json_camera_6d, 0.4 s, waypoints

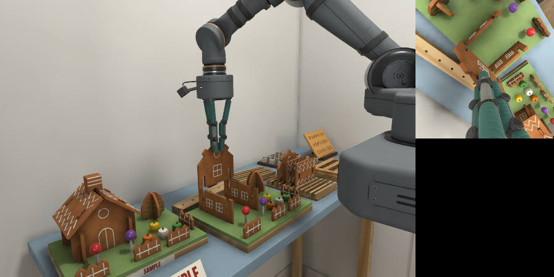R 26 24 792, 4 98 20, 68 12 -72, 13. Base. Camera 381, -4 -98 -19
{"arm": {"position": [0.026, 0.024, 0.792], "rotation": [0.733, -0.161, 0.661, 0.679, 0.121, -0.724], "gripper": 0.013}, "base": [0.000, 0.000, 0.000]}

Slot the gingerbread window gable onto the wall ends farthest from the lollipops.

{"arm": {"position": [0.026, 0.038, 0.795], "rotation": [0.727, -0.153, 0.669, 0.686, 0.128, -0.716], "gripper": 0.008}, "base": [0.000, 0.000, 0.000]}
